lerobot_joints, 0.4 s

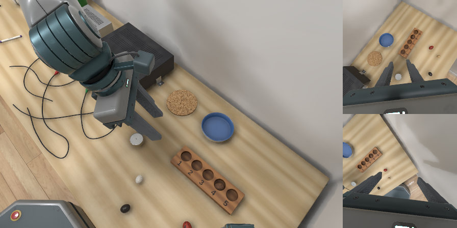R joints 97 2 -88 57 -86 96 -125, 722 30 225, 0 0 -100, 0 -100 0, 128. L joints 107 60 -111 121 73 -69 63, 609 327 164, 39 -1 -92, -2 -100 0, 47. Torso joints 664. Camera 653 92 611, -2 50 -86, 100 1 -1
{"right_j1.pos": 96.7, "right_j2.pos": 2.4, "right_j3.pos": -87.6, "right_j4.pos": 56.5, "right_j5.pos": -86.1, "right_j6.pos": 95.8, "right_j7.pos": -125.4, "right_grip.pos": 100, "left_j1.pos": 107.0, "left_j2.pos": 59.8, "left_j3.pos": -110.8, "left_j4.pos": 120.8, "left_j5.pos": 73.2, "left_j6.pos": -69.2, "left_j7.pos": 63.4, "left_grip.pos": 37, "t1.pos": 663.6}

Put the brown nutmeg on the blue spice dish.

{"right_j1.pos": 96.7, "right_j2.pos": 2.3, "right_j3.pos": -87.6, "right_j4.pos": 56.5, "right_j5.pos": -86.0, "right_j6.pos": 95.9, "right_j7.pos": -125.4, "right_grip.pos": 100, "left_j1.pos": 96.2, "left_j2.pos": 48.7, "left_j3.pos": -111.3, "left_j4.pos": 114.1, "left_j5.pos": 49.8, "left_j6.pos": -60.6, "left_j7.pos": 78.4, "left_grip.pos": 20, "t1.pos": 663.5}
